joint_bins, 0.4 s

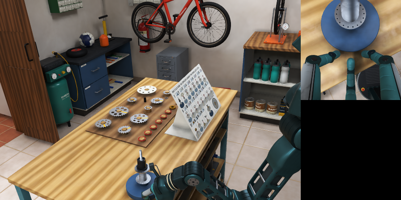R joints -52 18 120 -14 -82 164, 425 315 14, 44 -4 -90, -53 -82 -22, 42, tips 0 -40 152, 35 20 153, 7 -4 137. Torso joints 556. Base. Camera -207 807 849, 71 -55 -45, -64 -77 -7

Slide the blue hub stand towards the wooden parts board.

134 130 123 133 132 125 73 128 128 128 128 128 128 128 128 128 128 128 128 128
